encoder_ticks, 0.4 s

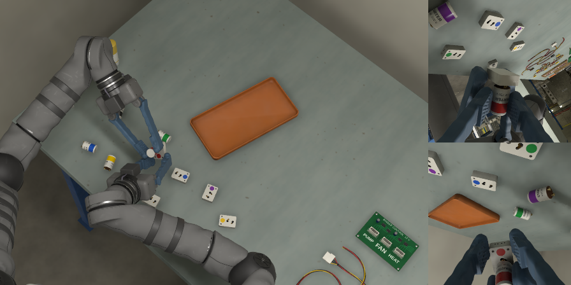R joints 52 -6 -80 99 52 -141 112, 519 131 928, 79 -8 -61, -17 92 -34, 27. L joints 53 30 -36 68 -126 140 -3, 526 151 965, -44 -73 -51, 43 -68 59, 19. Camera -64 -191 2473, 40 13 -91, 37 -93 3
2640,1980,1143,3173,2643,443,3320,27,2648,2386,1638,2816,620,3640,2010,19

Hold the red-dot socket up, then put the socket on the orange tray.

2640,1980,1143,3173,2643,443,3320,0,2654,2381,1630,2798,619,3636,1999,0
